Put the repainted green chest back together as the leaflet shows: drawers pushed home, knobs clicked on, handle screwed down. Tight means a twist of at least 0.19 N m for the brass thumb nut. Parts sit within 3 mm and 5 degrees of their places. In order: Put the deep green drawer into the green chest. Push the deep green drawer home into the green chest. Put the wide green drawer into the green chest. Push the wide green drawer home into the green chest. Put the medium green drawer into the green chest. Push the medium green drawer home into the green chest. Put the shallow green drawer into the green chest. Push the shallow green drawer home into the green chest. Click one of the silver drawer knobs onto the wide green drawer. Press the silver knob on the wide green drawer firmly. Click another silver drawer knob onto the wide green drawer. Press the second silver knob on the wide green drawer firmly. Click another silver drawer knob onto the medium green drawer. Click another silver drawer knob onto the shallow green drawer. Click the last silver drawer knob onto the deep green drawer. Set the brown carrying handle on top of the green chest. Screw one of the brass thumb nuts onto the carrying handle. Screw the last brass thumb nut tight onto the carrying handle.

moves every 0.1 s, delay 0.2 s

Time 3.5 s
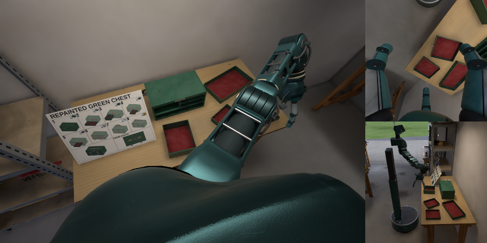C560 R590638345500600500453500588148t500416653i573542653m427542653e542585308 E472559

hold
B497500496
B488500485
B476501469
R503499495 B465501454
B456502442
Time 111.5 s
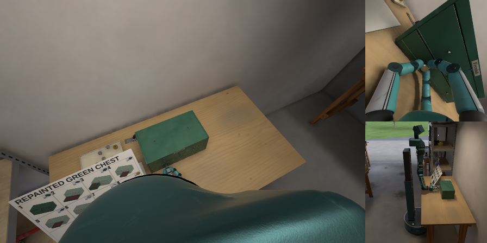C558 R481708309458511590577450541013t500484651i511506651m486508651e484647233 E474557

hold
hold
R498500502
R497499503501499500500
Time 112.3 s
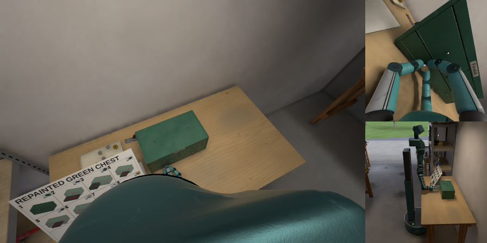C558 R480708310458510590576450541013t500484651i511506651m486508651e485647233 E474557

R497502506
R497503506
hold
R498502506
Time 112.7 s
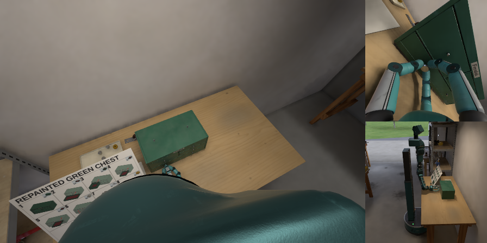C558 R479708311458510590576450541013t500484651i511506651m486508651e485647234 E474557

R500502502
R502502498
R502501497
hold
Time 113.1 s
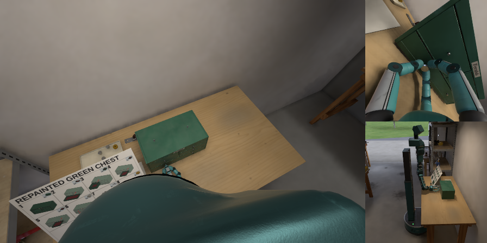C558 R480709310458510590576450541013t500484651i511506651m486508651e486647233 E474557

hold
hold
hold
hold
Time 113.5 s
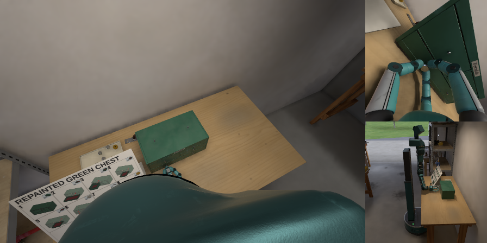C558 R481709309458510590576450541013t500484651i511506651m486508651e485647233 E474557

R501499497t500526484i468482474m533481473
R503497494
hold
R501499498
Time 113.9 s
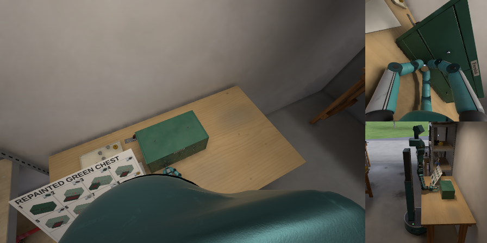C558 R481708308458510590576450541013t500484651i511506651m486508651e485647233 E474557

R500500499
hold
hold
hold
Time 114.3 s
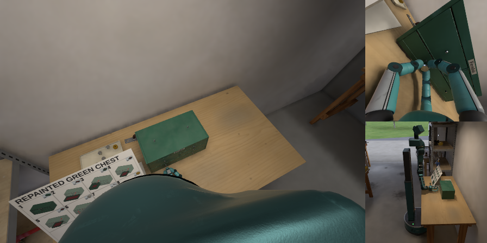C558 R481708308458510590576450541013t500484651i511506651m486508651e484646233 E474557

R499500503
R499500506
R498500508
R497500508
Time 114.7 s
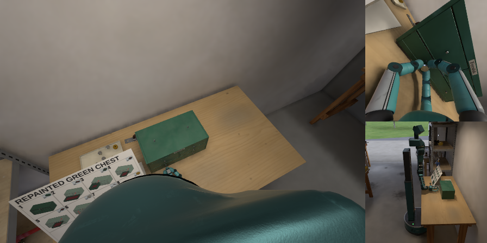C558 R481708308458510590576450541013t500484651i511506651m486508651e484647233 E474557

R497501506
R498501505
R497502506
R497503507
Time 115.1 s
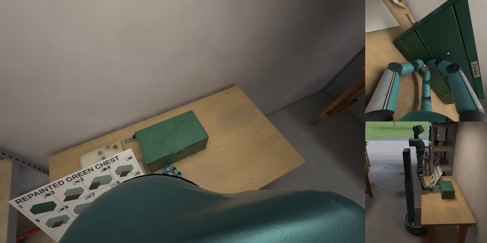C558 R480708311458510590576450541013t500484651i511506651m486508651e485647233 E474557

hold
R498502506i468481472m532481474
R500502502
R502502498
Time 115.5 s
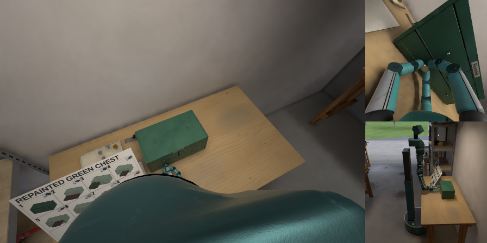C558 R480708312458509590576450541013t500484651i511506651m487508651e485647234 E474557

R501501497
R501500497
hold
hold
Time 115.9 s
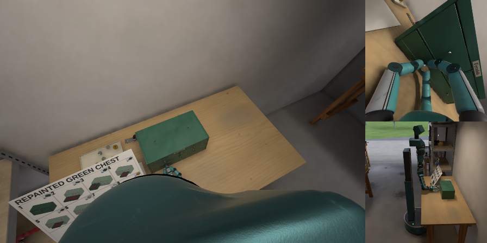C558 R481709309458510590576450541013t500484651i511506651m486508651e486647233 E474557

hold
hold
R501499497
R503497494
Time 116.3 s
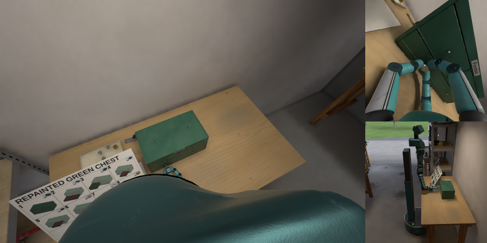C558 R481709310458510590576450541013t500484651i511506651m486508651e485647234 E474557

R503497495
hold
R500500499
hold
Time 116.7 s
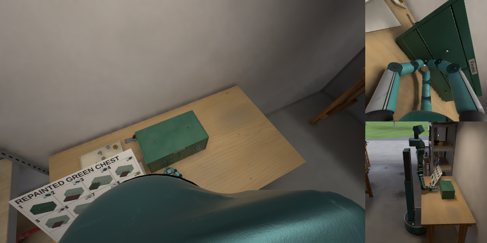C558 R482708308458510590576450541013t500484651i511506651m486508651e484647233 E474557

hold
R497500502
R494500504
R494500506
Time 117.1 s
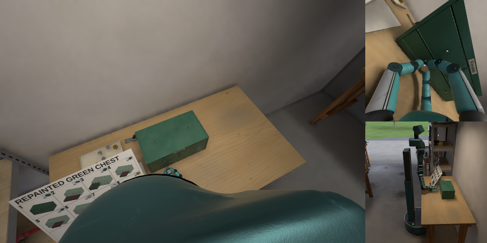C558 R482708308458510590576450541013t500484651i511506651m486508651e484647233 E474557

R496500507
R497501507
R498501505
R498502506
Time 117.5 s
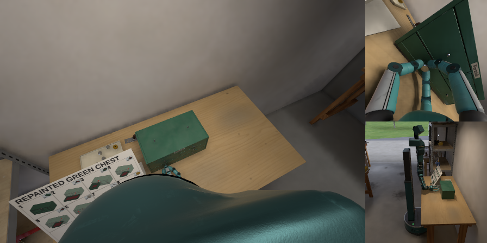C558 R479708310458510590576450541013t500484651i511506651m486508651e485647232 E474557

R498503507
R498503507500500500500
R498502506
R501501502
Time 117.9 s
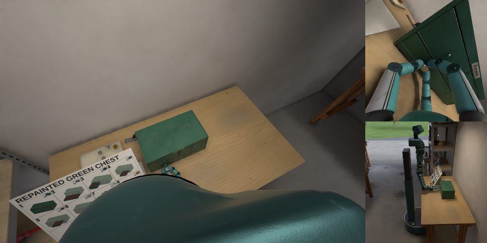C558 R479709311458509590576450541013t500484651i511506651m487508651e485647234 E474557

R502501498i468482473m532481474
R502501497
hold
hold
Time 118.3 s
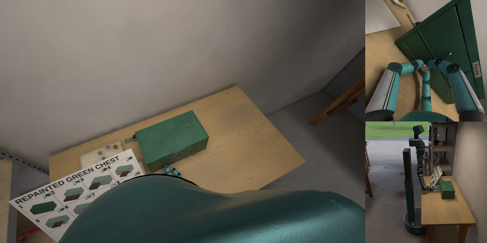C558 R480709309458510590576450541013t500484651i511506651m486508651e486647232 E474557

hold
R500500500
hold
R500500500
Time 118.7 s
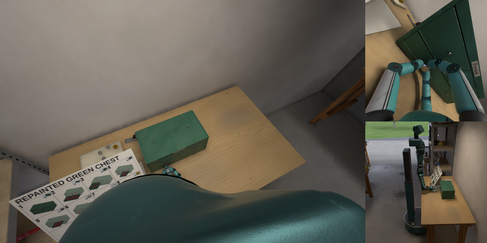C558 R480709309458509590576450541013t500484651i511506651m486508651e485647233 E474557

R502499497
R503497493
hold
hold
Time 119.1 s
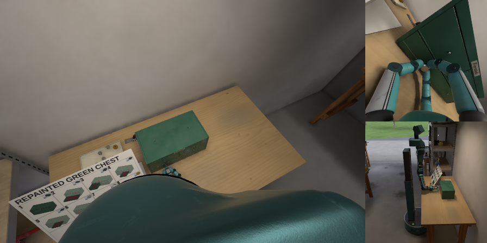C558 R481709308458510590576450541013t500484651i511506651m486508651e485647233 E474557

R500500500
hold
hold
hold
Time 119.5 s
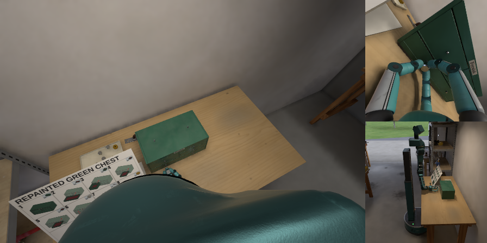C558 R481708307458510590576450541013t500484651i511506651m486508651e484646233 E474557

hold
R501500500
hold
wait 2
R499499504
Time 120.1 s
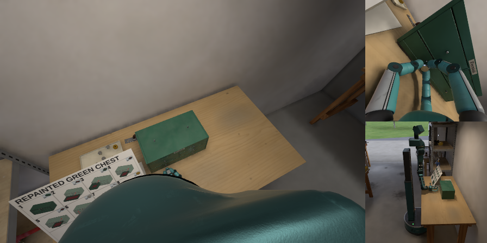C558 R481708307458510590576450541013t500484651i511506651m486508651e484646233 E474557

R499498508
R498498509
R498499508
R498500506
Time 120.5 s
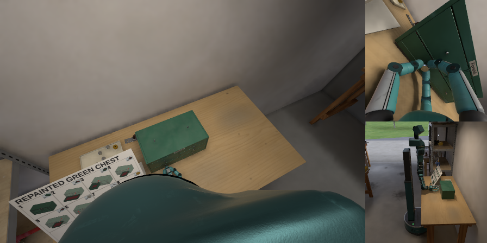C558 R481708310458510590576450541013t500484651i511506651m486508651e485647233 E474557

R498501506
R497502507
hold
R497503507
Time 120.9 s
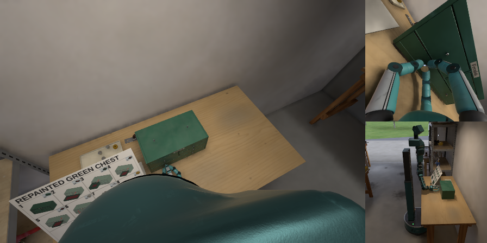C558 R480708312458510590576450541013t500484651i511506651m486508651e485647234 E474557

R498502506i469481474m532480474
R500502502
R501502498
R501502498
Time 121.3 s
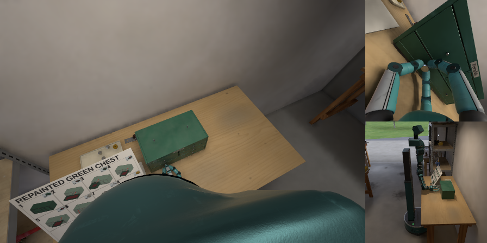C558 R480708311458509590577450541013t500484651i511506651m487508651e485647234 E474557

R501500498
hold
hold
hold
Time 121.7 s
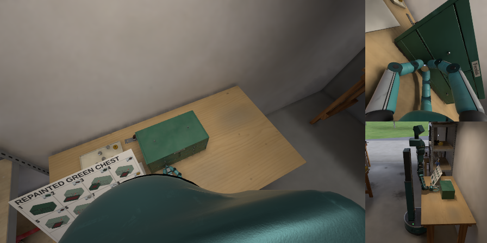C558 R481708310458510590576450541013t500484651i511506651m486508651e486647233 E474557

hold
hold
hold
R502499496
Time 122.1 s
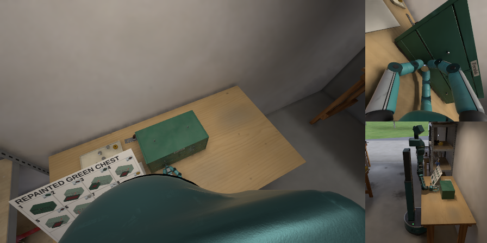C558 R481708310458510590576450541013t500484651i511506651m486508651e485647233 E474557

R503497493
R502498495
hold
R500500500
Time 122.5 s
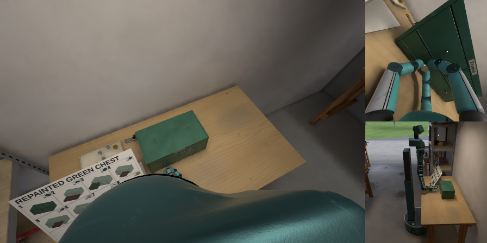C558 R481708308458510590576450541013t500484651i511506651m486508651e484646233 E474557

hold
hold
hold
R499501502
R497502505
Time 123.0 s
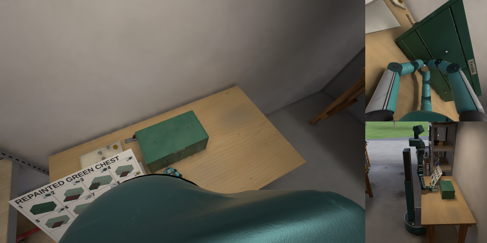C558 R482708308458510590576450541013t500484651i511506651m486508651e484646233 E474557

R497502507
R497501508
R497501506
R498501505
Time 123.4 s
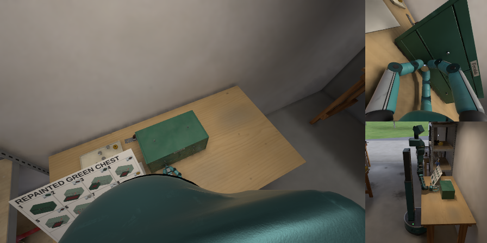C558 R481708310458510590576450541013t500484651i511506651m486508651e485647233 E474557

R498501504
R498502503
hold
R499501500i468481473
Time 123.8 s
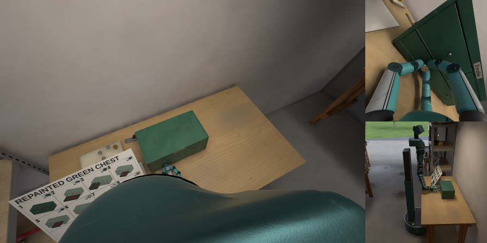C558 R480709312458509590576450541013t500484651i511506651m486508651e487647233 E474557

R501501496
R503501492
R503501492
hold
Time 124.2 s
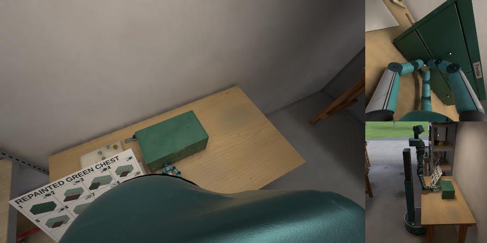C558 R480709311458509590576450541013t500484651i511506651m486508651e487647233 E474557

hold
hold
hold
R498501502
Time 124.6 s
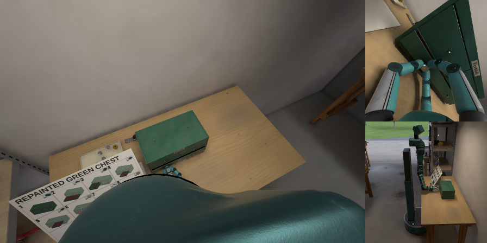C558 R481709310458509590576450541013t500484651i511506651m486508651e486647234 E474557

R496501506
R496501507
R497501505
hold
R499501502
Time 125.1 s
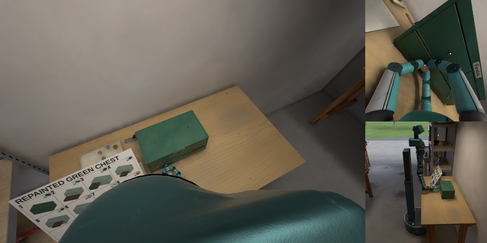C558 R480709312458509590576450541013t500484651i511506651m486508651e486647234 E474557

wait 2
R499501501t500514493i482490488m518489489
R500501500t500501500i499500500m501500500
Rt500499500i501500500m499500500
Rt500499500i501500500m499501500
R499501501t500498499i501500499m499501499
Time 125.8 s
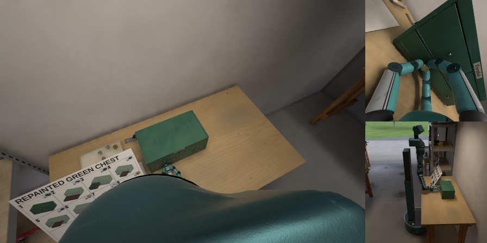C558 R480709312458509590576450541015t500483651i512507652m486508652e486647234 E474557

R500501500t500498499i501501499m499501499
R505500492t500490500i510506500m492504500
R511498486t500491501i512507500m492505501
R515494492
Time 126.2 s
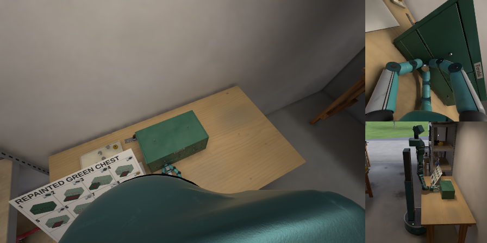C558 R480709311458510590576450541021t500480651i515509652m483510651e486647234 E474557

R516491502t500498501i504502501
R512491508
R507494509
R501498508
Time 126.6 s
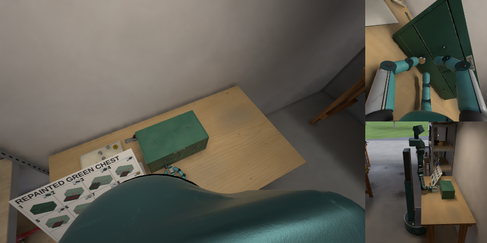C558 R485707309458510590576450541040t500472652i525515652m476514652e486647235 E474557

R498499506
R498499505
R499499503t500497501
R502500495t500497502
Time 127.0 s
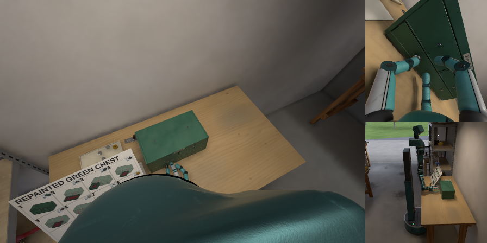C558 R486706312457510590576450542039t500474651i525514653m476514652e487647236 E474557

R505500488t500497502
R504500489t500499501
Rt500501500
R501500498t500501499
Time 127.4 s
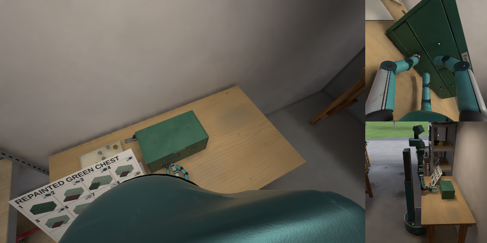C558 R488706309458510590576450541041t500471653i525514653m476514652e486647235 E474557

hold
hold
hold
hold
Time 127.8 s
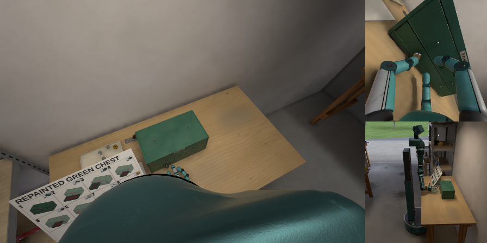C558 R488705308458509590576450541040t500472652i525514653m476514652e486647236 E474557

R497476495509494495500t500501500i499500500
R493452490518487490500
R488443493520483487500
R485445501519481487500
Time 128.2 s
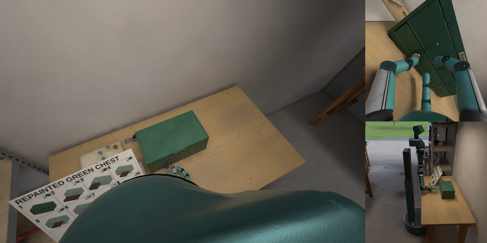C558 R488702307455507589574447541040t500472652i525514653m476514652e484647235 E474557

R482448508518479487500
R480451515518479488500
R476456521517478489500
R472460526516476489500
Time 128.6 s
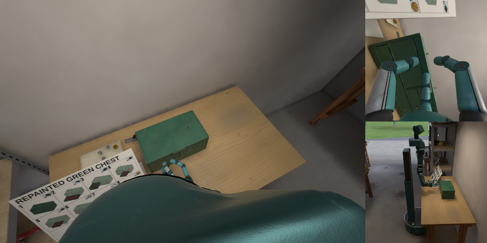C558 R482679306433495574550423540039t500472652i524514653m476514652e482646231 E474557

R468466531514475489500
R463471535513475490500
R459478536512475489500
R456485533511476488500
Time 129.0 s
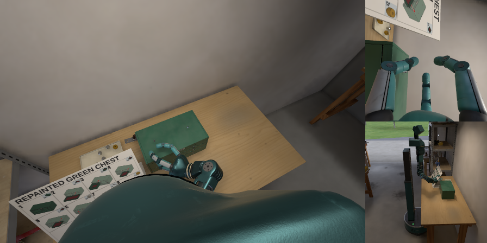C558 R469662316411494546523409534039t500472652i524514653m476514652e492647238 E474557

R453492527511476487500
R453498520512476487500
R453505513512477486500
R453510507512478485500
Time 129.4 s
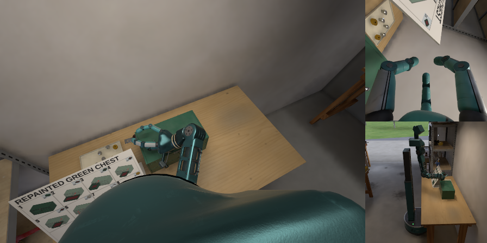C558 R450655327401505512497402522039t500473652i524514653m476514652e497645260 E474557

R453514501513478485500
R453518496513478485500
R452522491513479485500
R451525487514479485500
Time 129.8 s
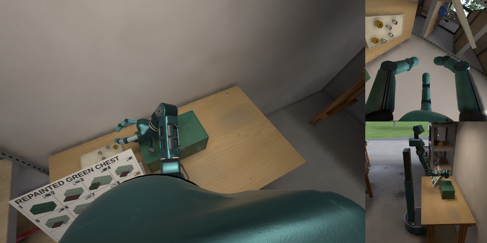C558 R431660330405526481474404499039t500473652i524514653m476514652e489640276 E474557

R450527484515480485500
R449529482516480485500
R449532480516481485500
R449533479516481485500
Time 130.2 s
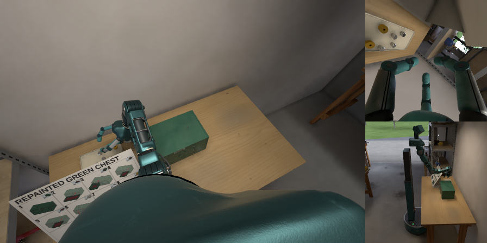C558 R408673323426554460458416465039t500473652i524514653m476514652e471634282 E474557

R450534477516482486500
R453531477515484488500
R471519485510490493500
R490506495
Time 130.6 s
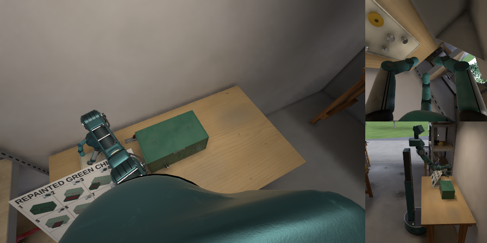C558 R390686315448574457456434439039t500473652i524514653m476514652e457628281 E474557

hold
R502500501500501500500
hold
hold
